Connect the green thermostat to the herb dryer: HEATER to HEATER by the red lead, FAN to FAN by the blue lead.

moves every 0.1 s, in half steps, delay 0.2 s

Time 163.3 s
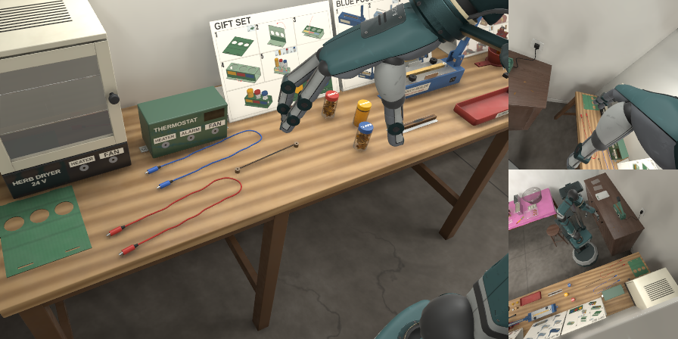C545 R528574340500600500402500517096t515488623i521606624m504606625e614591330

hold
B502500503
B507500512
B513500525
B519501538
B525501548
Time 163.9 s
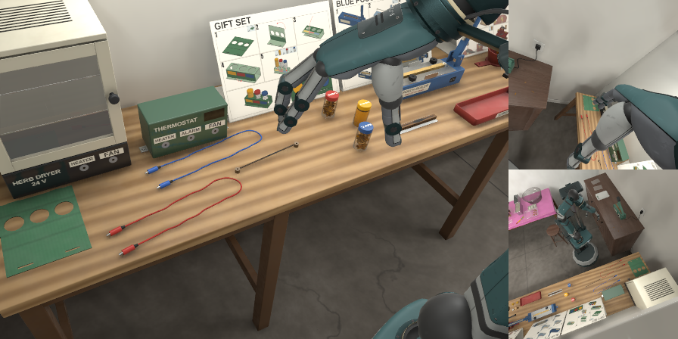C545 R527574340500600500401500515096t515488623i521606624m504606625e613591331

R499500498 B531502557
B536502565
B539502572
B540503575
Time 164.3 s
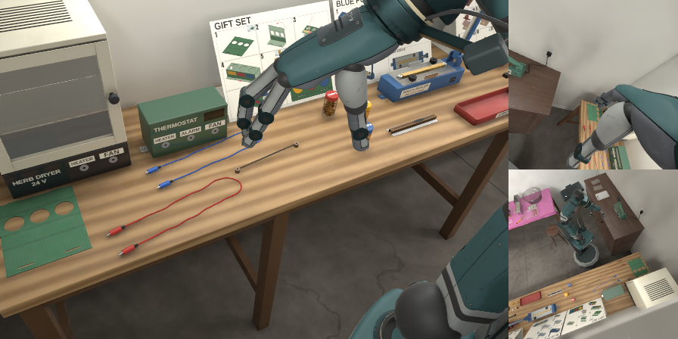C545 R516574335500600500400500500096t515488623i521606624m504606625e604591338

B542503579
B542503578
B541503576
B539503572
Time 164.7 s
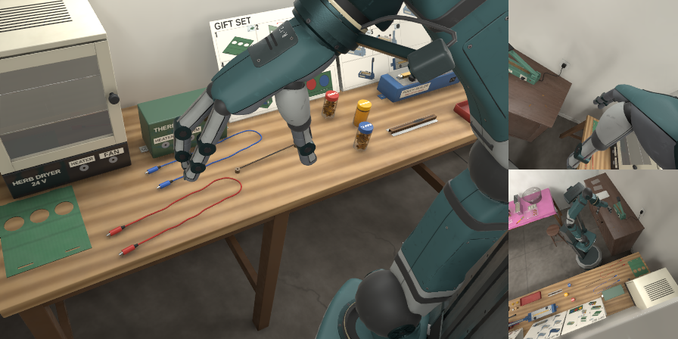C545 R502574325500600500403500477096t515488623i521606624m504606625e587591347

B536502565
B531502557
B526502549
B521501538
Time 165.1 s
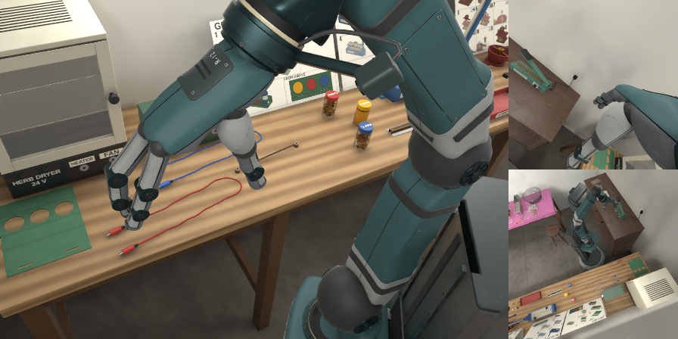C545 R491574313500600500409500458096t515488623i521606624m504606625e569591353

B515501525
B508501514
R503500501
hold
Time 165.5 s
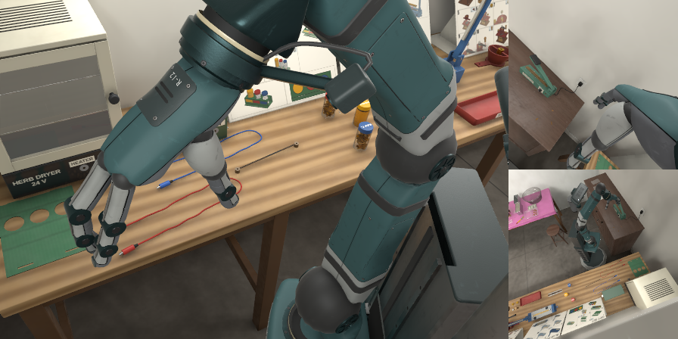C545 R486574306500600500414500448096t515488623i521606624m504606625e558591354

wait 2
B500500500
Ri499500500m500493500
Ri497500500m500467494
Ri495500500m501445473
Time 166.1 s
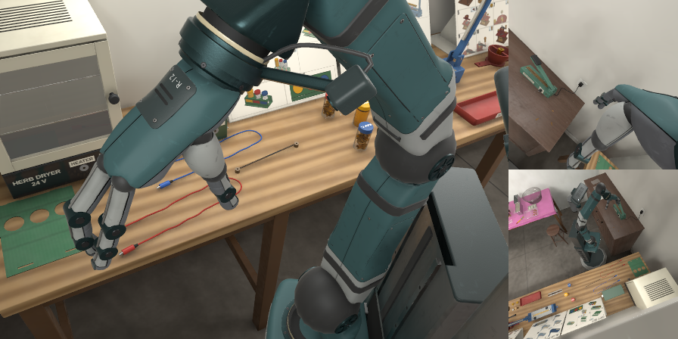C545 R486574306500600500414500448096t515488623i521606624m504606625e558591354

Ri495500500m502449457
Rm502472461
hold
Rm501497491
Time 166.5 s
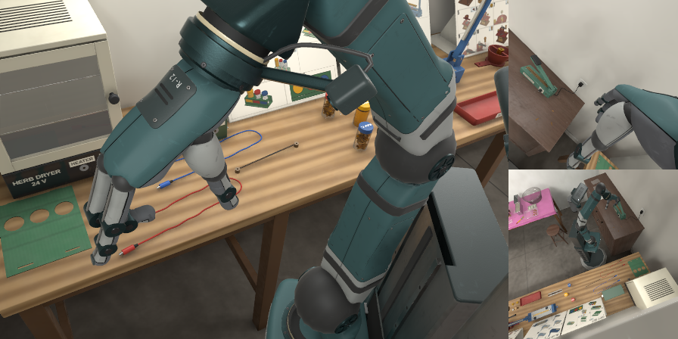C545 R486574306500600500414500448075t515488623i517605624m505552600e558591354

Rm500499494
Rm500500496
hold
hold
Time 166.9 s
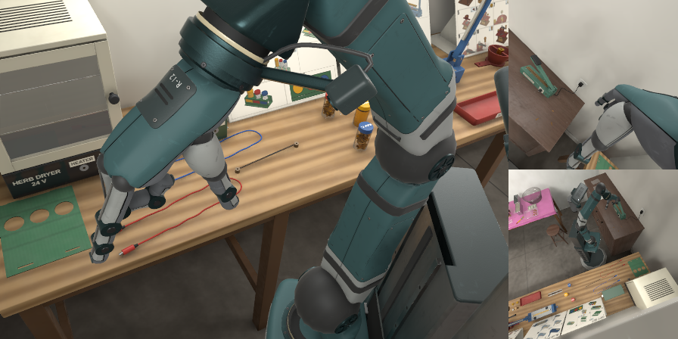C545 R486574306500600500414500448071t515488623i515605624m506543578e558591354

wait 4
R484496516500508500500t500505502i500490502
R467492534500518500500t500512501i500483498
R449492553500528500500i500484497
R438494568501532502500t500511499i500487488
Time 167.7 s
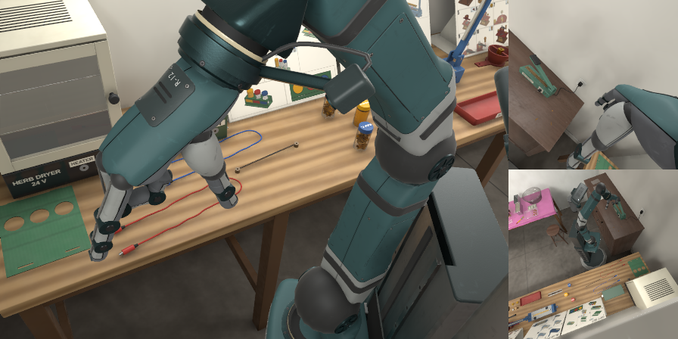C545 R485574307500600500413500450069t515489623i515603624m506543575e557591353

R428498582503536501500t500510494i501488485
R420504592503538501500t500512487i501490488
R419512598504536499500t500511484i501490494
R422518603504534499500t501511487i501491498
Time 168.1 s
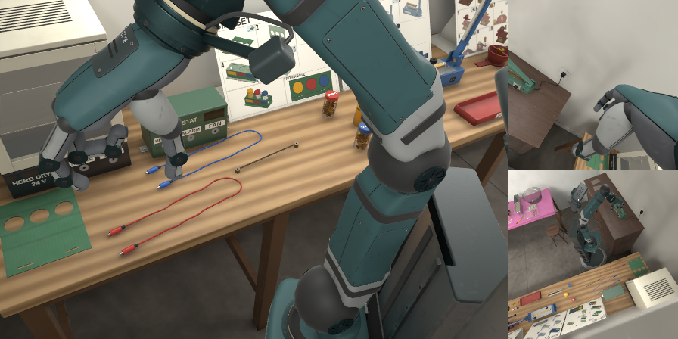C545 R475572317500600500405500468046t515502624i515583617m506543575e553590348

R426528605506530498500t501512493i501494499
R430536605505526497500t501510498i500496500
R435546604505524497500t500500499i501497499m500500499
R439554603505522497500t500503499i501491497m500500497
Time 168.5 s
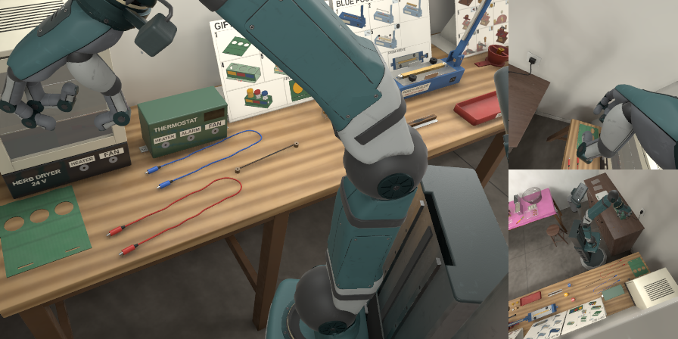C545 R456576339502600501400502495022t516519607i517569608m506543575e545589345

R447564601505518497500t500499500i500500501m499500500
R452572597505516497500t500501500i499502501m500500501
R460580592504516499500t500502501
R467586587503516501500i500502500
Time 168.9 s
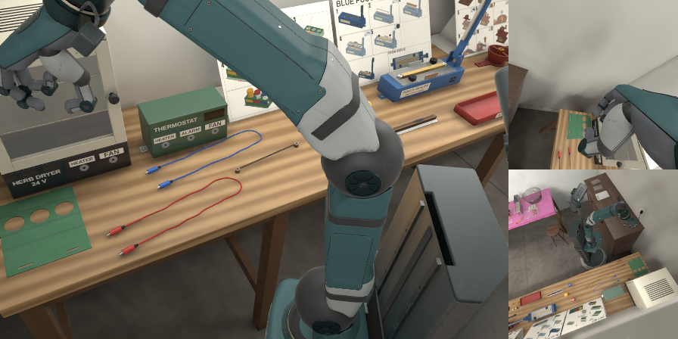C545 R443587358506600503401506511014t517524606i518563606m506543573e538589346

R475592582504514502500
R480598578503514505500
R490602574504514507500
R496604570504516509500
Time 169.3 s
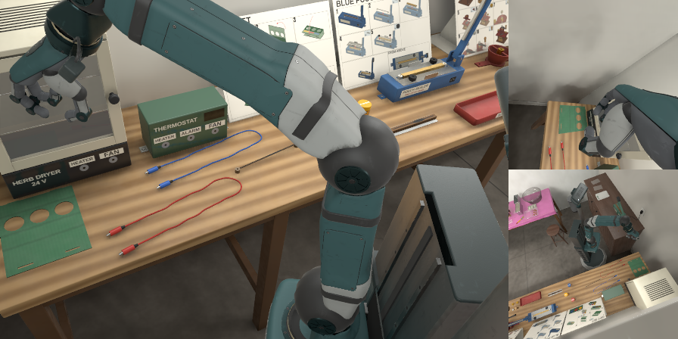C545 R435605375507600504403506522015t517525607i517568608m506543574e538589347

R502606564503516512500
R507608560504516514500
R513608559506518516500
R517608561505518518500
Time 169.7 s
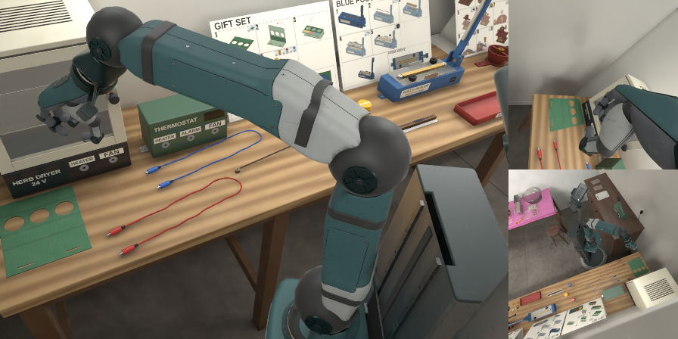C545 R433627390502600505406500533015t517526607i517568608m506543574e541589346

R519606564505520518500
R520604566505520518500
R519598574507522517500
R517588583506522516500
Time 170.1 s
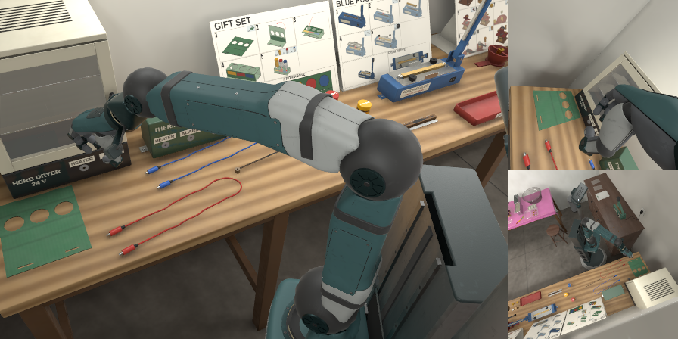C545 R435647400492599508411489544015t517526607i517568608m506543574e544589345

R513570583505518511500
R506552578506516508500
R502532564503512505500
R501518548502508503500
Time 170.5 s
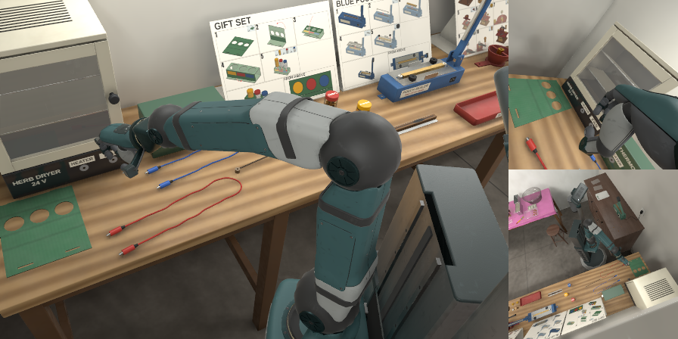C545 R437668418482597514421477558015t517526607i517568608m506543574e537589349

R502508528
hold
hold
hold
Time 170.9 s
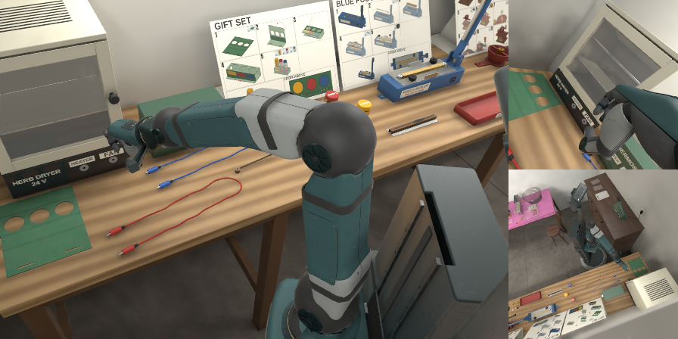C545 R437673428480597516426474562015t517526607i517568608m506543574e532590354

R503514486495502503500
R507528467490506507500
R510540447483508511500
R513550433478512515500
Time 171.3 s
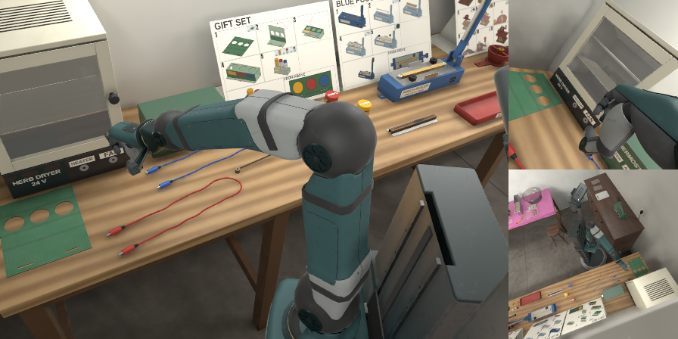C545 R438675426479597514427475564015t517526607i517568608m506543574e532590354

R514558421472516519500
R513562412466520521500
R515568411461522521500
R514572416461524521500
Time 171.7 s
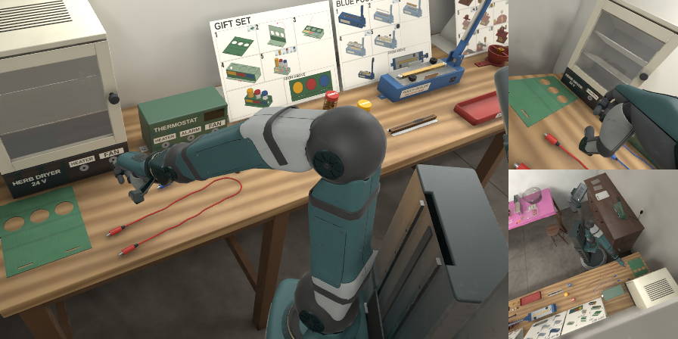C545 R441686411468595500437479575015t517526607i517568608m506543574e535590351

R511572430463522517500
R505568446468520514500
R500556468478514510500
R499542484486510507500
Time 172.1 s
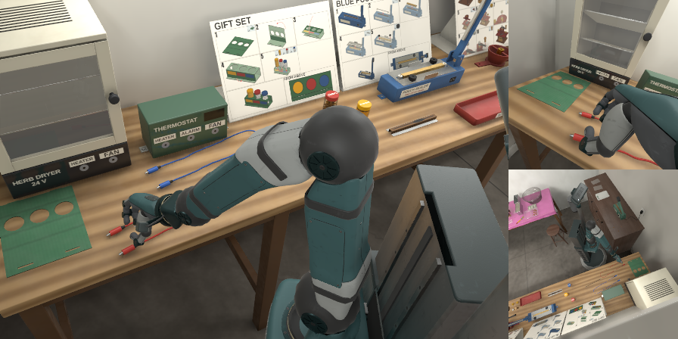C545 R443701395454587482453494588015t517526607i517568608m506543574e532590352

R498524494
hold
hold
hold
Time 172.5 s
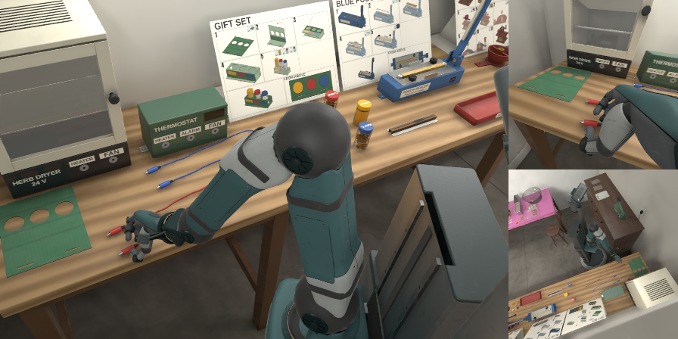C545 R443708391449583477459500591015t517526607i517568608m506543574e525592355

R496504508500502500500
R493512514
R492520517500504500500
R496526515
R497524509
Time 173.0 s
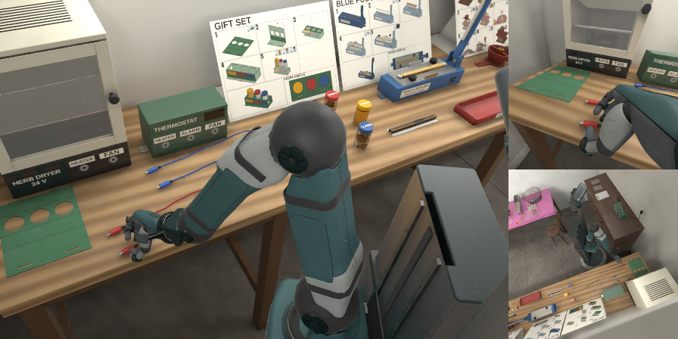C545 R442709393449583478460500591015t517526607i517568608m506543574e523592357

R499522506
R499516503
R500512500
hold
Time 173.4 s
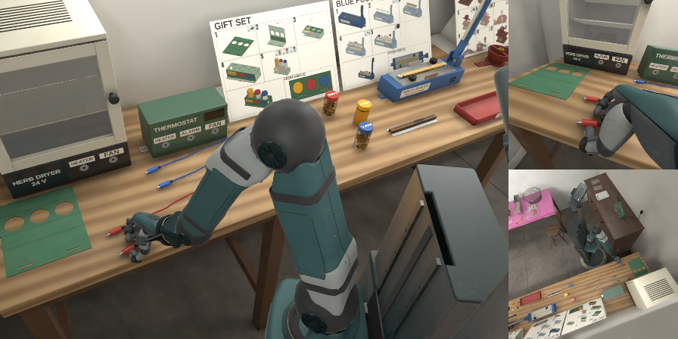C545 R441714395448583478461500592015t517526607i517568608m506543574e517594360

hold
hold
hold
Rt500504500i500495500
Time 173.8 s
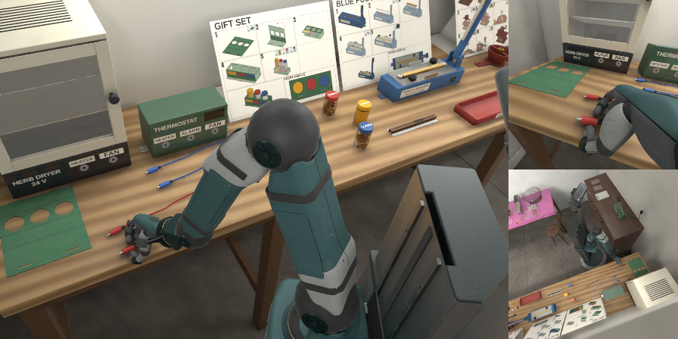C545 R441715395448583478461500592014t517526606i517568608m506543574e516595361

R501502502
Ri500495500
Rt500503500i501495500
R500500500i501495500
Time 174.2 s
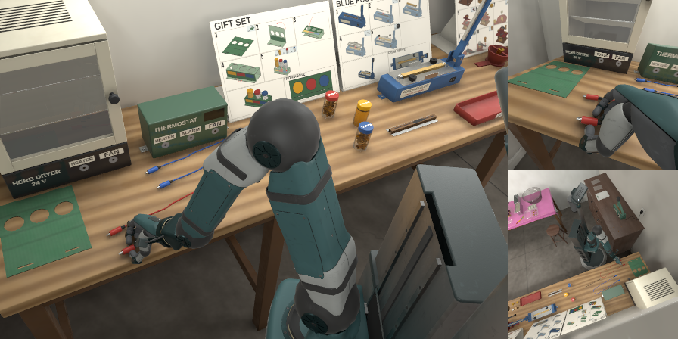C545 R441715395448583478461500592010t517528606i518564608m506543574e516595361

Rt500498500i501495500
Ri500495500
Ri500495500
Rt500498500i501495500
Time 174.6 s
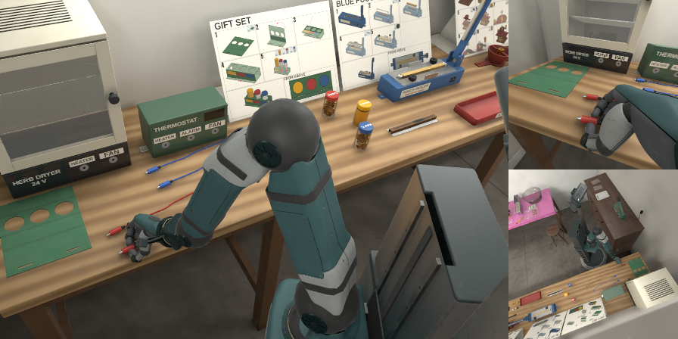C545 R441715395448583478461500592005t518531606i519559608m506543574e516595361

Rt500503499i501497498
Rt501510497i502493495m500500497
Rt501511496i501493495
Rm500500497
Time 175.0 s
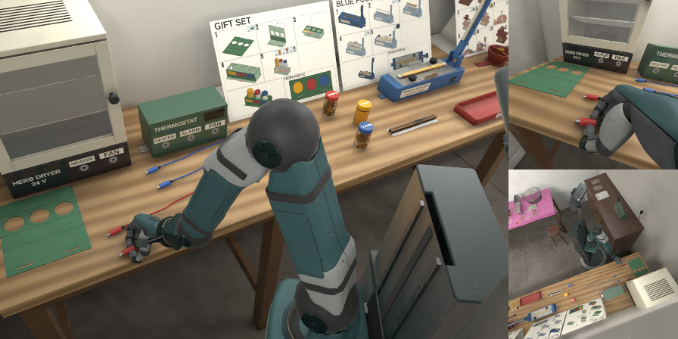C545 R441715395448583478461500592005t518528606i519554608m506543574e516595361

Rt500508496i501492496m500500497
Rm500500497
R500498500m500500497
R498490501
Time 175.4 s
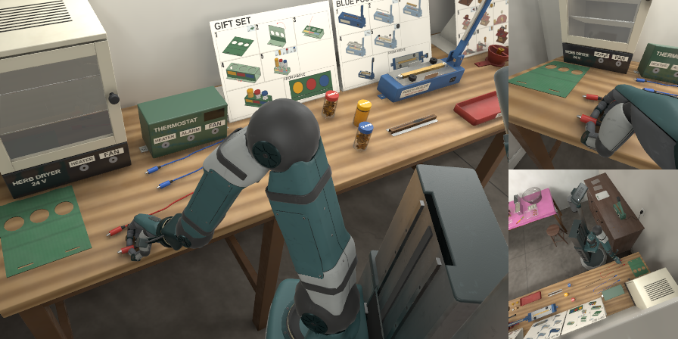C545 R441715395448583478461500592001t519533606i519555608m507543571e516595361

R497478502497502499500i500490495m500500497
R492464510491510501500
R485458517483518504500
R479458526471528507500i502490494m500500497
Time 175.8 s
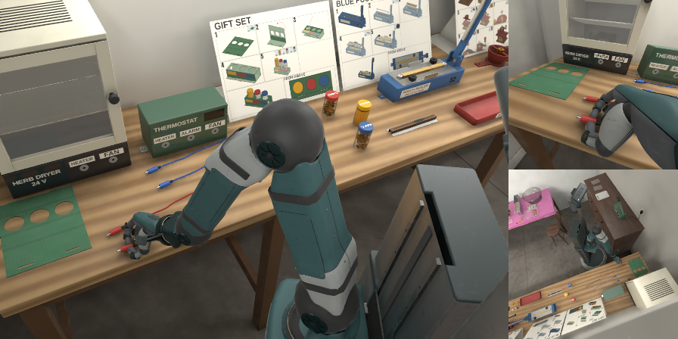C545 R441713395448583478461500592001t519533607i519555608m507543567e518594360

R473464532463538510500t500508495i502489493
R469470540459544511500t501510494i503488492m500501498
R467478544456548510500t500512493i502486491
R464486546456552510500t501514491i501484489m500501499
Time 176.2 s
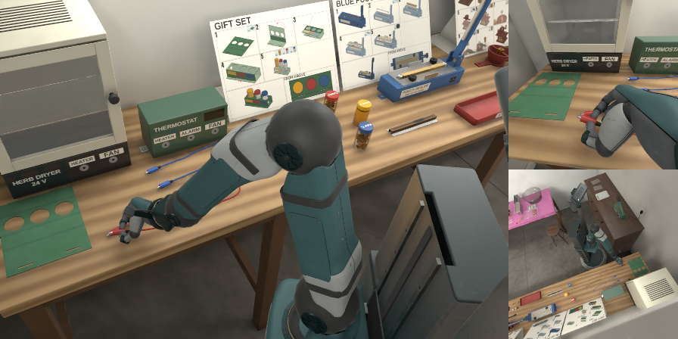C545 R436704400440575474480518596001t519533607i519555608m507544564e522592358

R462492547456552510500t501515490i503483488
R461498550459554511500t502517489i504482487
R461502553461554510500
R459508554461556510500
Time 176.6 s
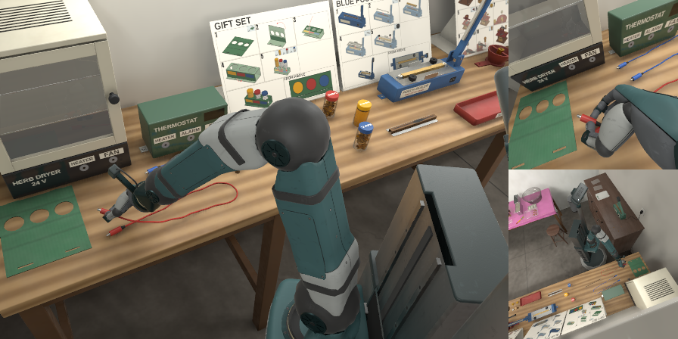C545 R429701408427564475509545589001t519534607i519555608m507545563e518594361

R459512557461558507500
R458516560463558506500
R458520560466556506500
R463520556472552505500
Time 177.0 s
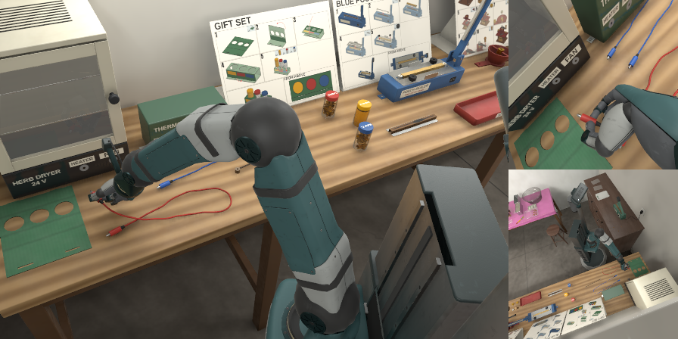C545 R418702421415552493539572557001t519534606i519555608m507545562e509599367

R469518550478544503500
R474514544487528502500
R482510534494516502500
R491504518t501514491i504483488
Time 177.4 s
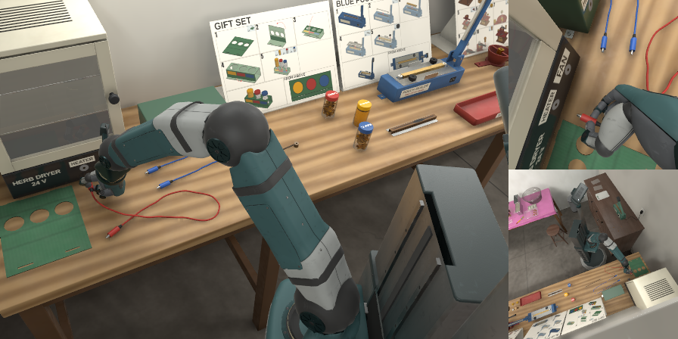C545 R409706433415551514553582522001t519534606i519555608m507545562e499607375

Rt500510494i503487491m500501499
Rt499506496i502490494
hold
R499500503m500500501
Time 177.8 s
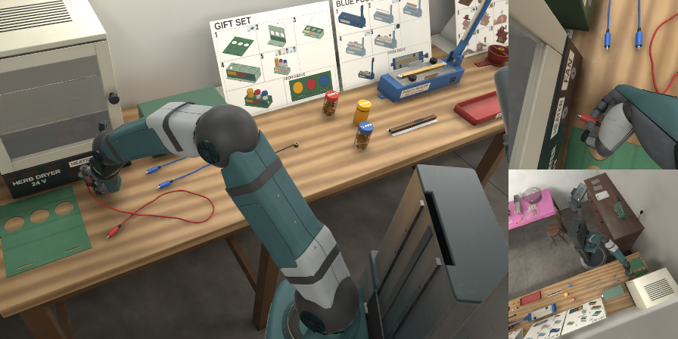C545 R406707438416551518553583516001t519534607i519555608m507545562e496610377

R498500508503494498500t500506496
R497500514507486496500
R496500515507484496500
R496500515506486494500
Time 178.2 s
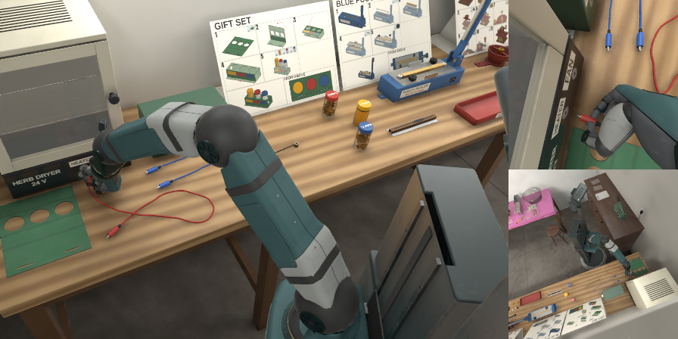C545 R406707438416551518553583517002t519534607i519555608m507546562e496611378

R495500513504488495500t500507495i502489493
R495500513503492498500
R495500511t500508495
R497498509i499488492
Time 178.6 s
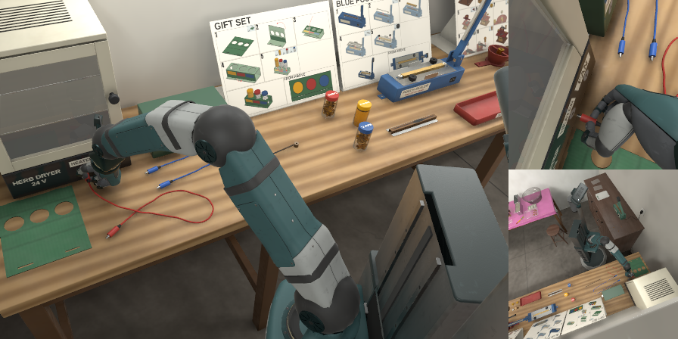C545 R405707441416554511554580527002t519534607i520555609m507546563e495612380

R497500507t500506495i497490493
R499500506500500500500t501506496
R499498506t501507496i502489494
R499498506t501508495i502489493
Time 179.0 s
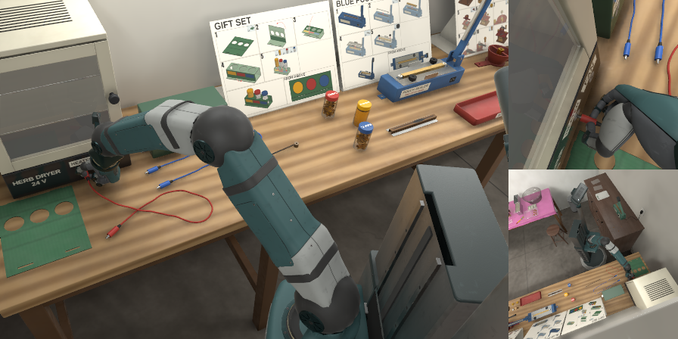C545 R404707443416554510554579528002t518534607i518555608m507546563e495613381

R496496505t501510494i501486491
Rt502512493i499484488
R496494505t503513492i500482486
Rt503515491i502481485
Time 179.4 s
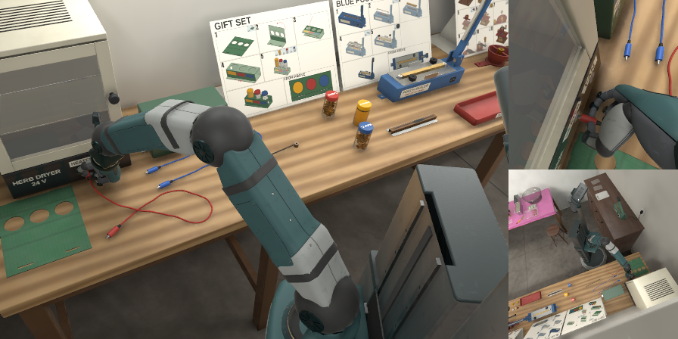C545 R404707444417554510555579528002t518534606i523556609m507546563e495614381

R498500504
hold
Ri504481486
hold
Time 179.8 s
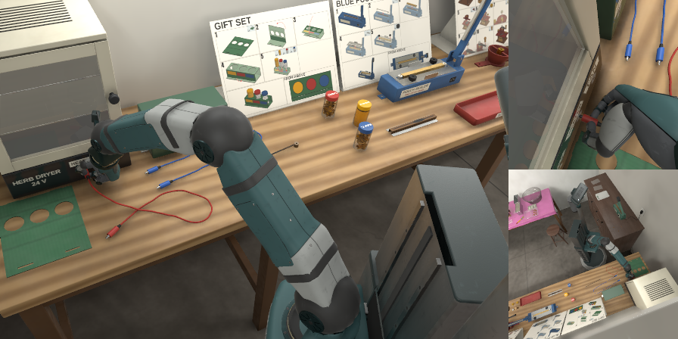C545 R404707444416554510554579529001t517534606i519556608m507546563e495614381

R498500504
R497500507500500500500
R494498509
R492498513
R491496516
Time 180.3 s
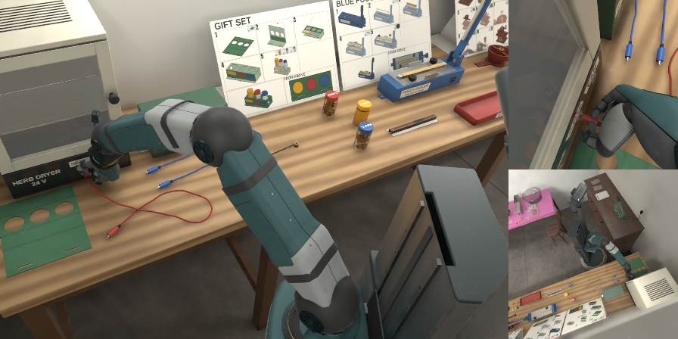C545 R404707444416554510554579529001t517534606i519555608m507546563e494614381

R491496516
R490496514
R492496510
hold
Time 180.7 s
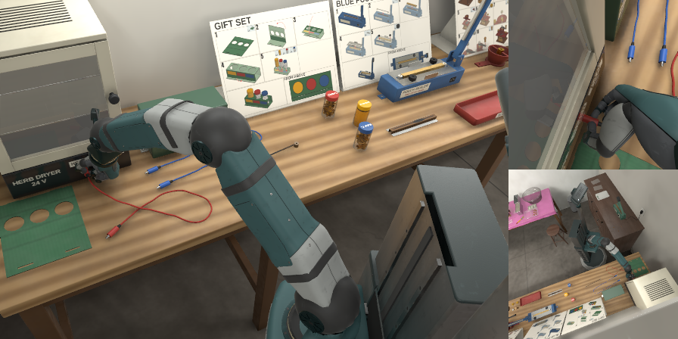C545 R403707446417554510555579528001t516534606i519556608m507546563e494615382

Rt503516491i504481487
R494496509
R496498505
R497498502
R496498501
hold
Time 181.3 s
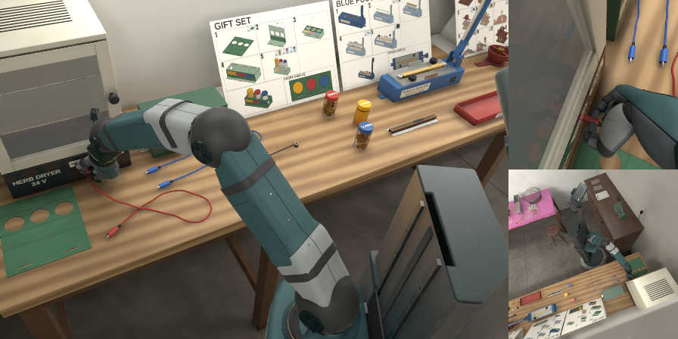C545 R403707446417554510555579528001t516534606i519556609m507546563e494615382

hold
R499498498
R501498497
R501498497
R501498497
hold
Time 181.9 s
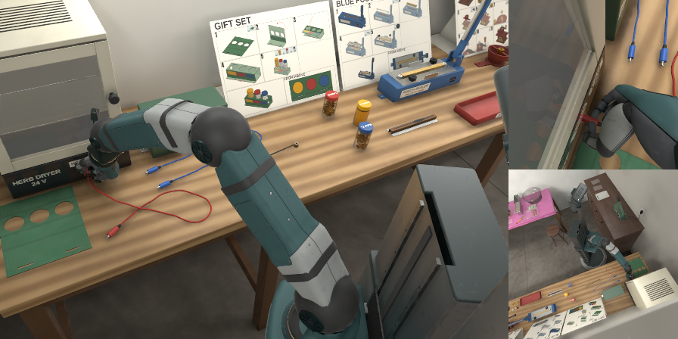C545 R403707446417554510555579528001t517534606i519556609m507546563e494615382

R501498497
hold
hold
R500498500t502512493i503485490
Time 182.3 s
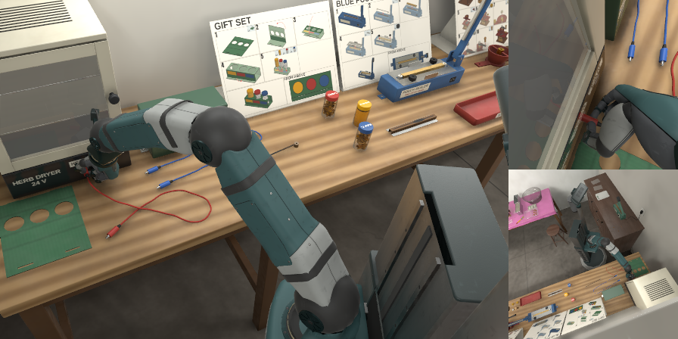C545 R403707445417554510555579528001t517534606i519556609m507546563e494615382

Rt501504498i501494497
Rt500499500i500501500
Rt500496501i500503500
R498500501t500494501i500505499
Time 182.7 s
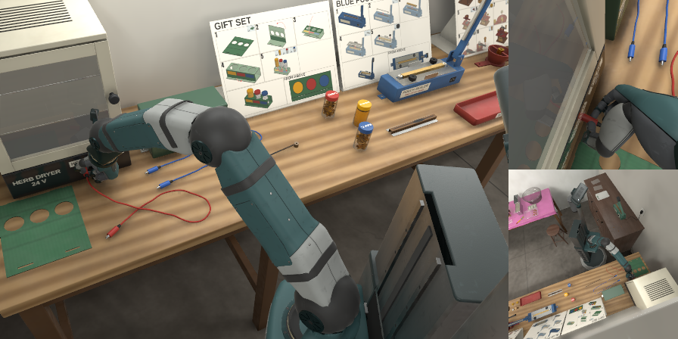C545 R403707445417554510555579528001t518534606i519556609m507546563e494615382

Rt499490501i499512499m500499505
Rt499494500i498513498m500499506
Rt500498499i499506499m500500506
R503500501m500500506
